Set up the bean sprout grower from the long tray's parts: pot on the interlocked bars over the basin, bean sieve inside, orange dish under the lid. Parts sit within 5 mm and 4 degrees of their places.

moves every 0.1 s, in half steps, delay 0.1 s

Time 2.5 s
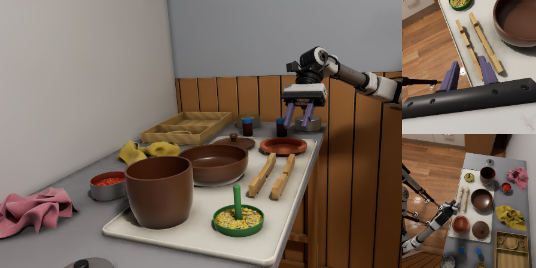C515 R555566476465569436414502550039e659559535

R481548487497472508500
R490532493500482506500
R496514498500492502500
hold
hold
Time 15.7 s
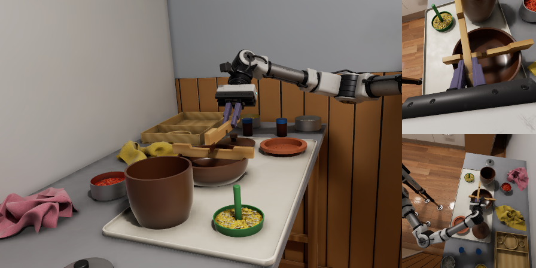C515 R509562484471567431408501539013e614547530

R469536510500502502500
R486522505
hold
hold
R502502500
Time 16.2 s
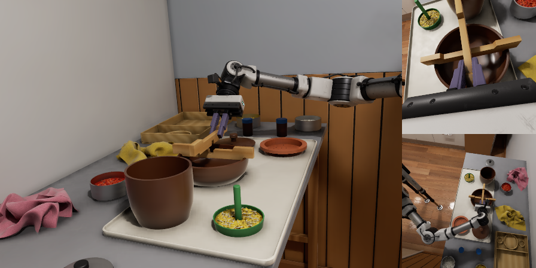C515 R505567486470567432408500540013e611548529

hold
R502510500500500498500
R502518500
R502524500500500498500
R500522500
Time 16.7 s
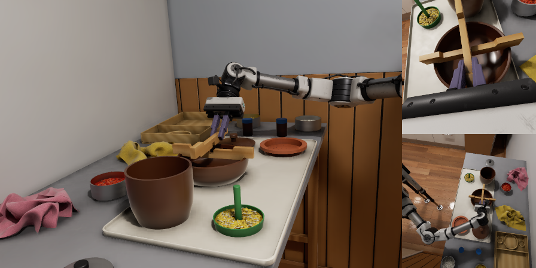C515 R505569486471567432408501540013e611550529

R500520500
R500518500
R500516500
R500514500
R500512500
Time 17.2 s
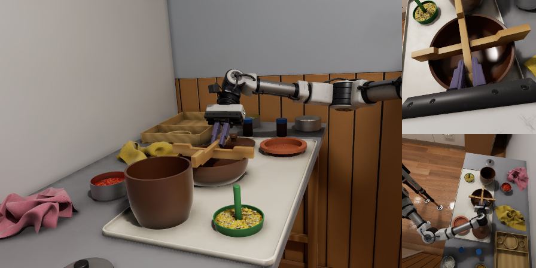C515 R505575486471567432408501540013e612552528

R498510500
hold
R500502500
hold
hold
